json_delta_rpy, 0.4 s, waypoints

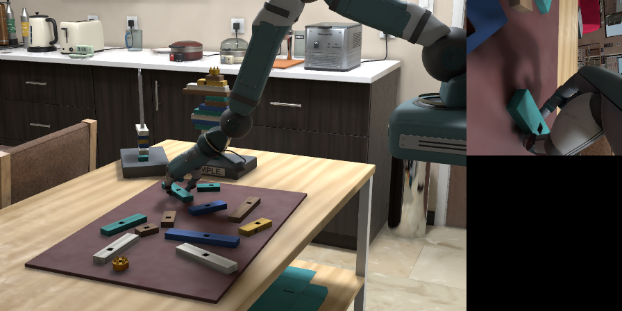R 658 133 24, 42 -35 -84, 65 76 0, 15, tips 15 25 124, 15 65 125, 7 43 66. Base. Camera -113 1377 526, 43 -86 -27, -90 -44 -1

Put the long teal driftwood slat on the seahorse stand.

{"arm": {"position": {"x": 0.2, "y": -0.1, "z": 0.0}, "rotation": {"roll": -0.1, "pitch": 0.0, "yaw": -0.1}, "grip": 0.19, "thumb": {"thumb_x": -0.1, "thumb_y": -1.6, "thumb_z": 0.9}, "index": {"index_x": 0.1, "index_y": 4.0, "index_z": -0.1}, "middle": {"middle_x": -1.0, "middle_y": -0.1, "middle_z": 6.3}}, "base": {"forward": -0.1, "left": 0.0, "turn_left": 0.0}}
